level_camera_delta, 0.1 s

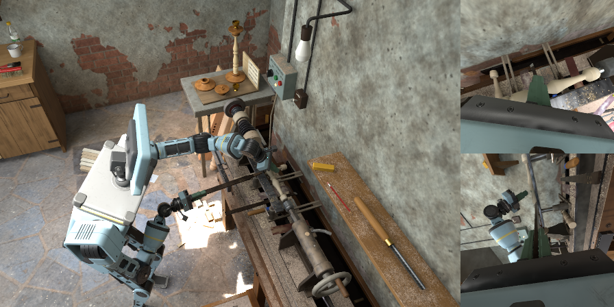R -142 1449 1106, 91 -8 41, 8 100 3, 7. L 222 1366 1187, 65 76 -1, -18 15 -97, 0. Base. Camera 2450, 0 72 69, 100 1 0

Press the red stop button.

R500499500500500499493 L500500500500500500501 B500500500
